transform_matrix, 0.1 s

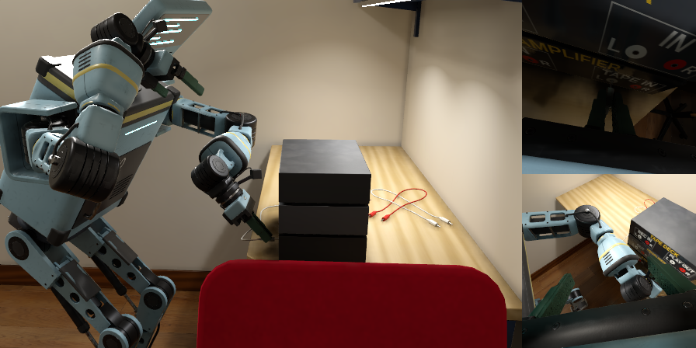R 354 -106 387, 32 70 -63, 94 -33 12, 110. L 563 -107 35, 66 6 -75, 20 -97 10, 11. Base. Camera 856 -1131 551, -27 91 -32, 96 28 -1
right matrix: 0.124 0.938 0.324 0.354 0.632 -0.327 0.703 -0.106 0.765 0.117 -0.633 0.387; gripper: 0.110
left matrix: 0.722 0.204 0.661 0.563 0.218 -0.974 0.062 -0.107 0.657 0.100 -0.747 0.035; gripper: 0.011
base: 0.000 0.000 0.000

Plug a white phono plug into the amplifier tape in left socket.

right matrix: 0.124 0.938 0.324 0.354 0.632 -0.326 0.703 -0.106 0.765 0.117 -0.633 0.387
left matrix: 0.721 0.204 0.662 0.568 0.219 -0.974 0.062 -0.106 0.657 0.100 -0.747 0.035; gripper: 0.000
